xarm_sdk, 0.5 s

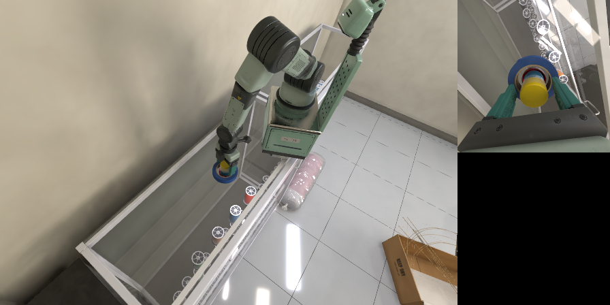R 240 230 54, 0 0 -100, -73 68 0, 73. Camera 191 800 870, 5 -62 -78, -98 -16 7
arm.set_servo_cartesian([240.3, 229.6, 54.0, -180.0, 0.3, -132.7])
arm.set_gripper_position(658)

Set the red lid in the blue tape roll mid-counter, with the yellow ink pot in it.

arm.set_servo_cartesian([230.5, 219.0, 133.5, -179.7, 0.0, -132.6])
arm.set_gripper_position(850)
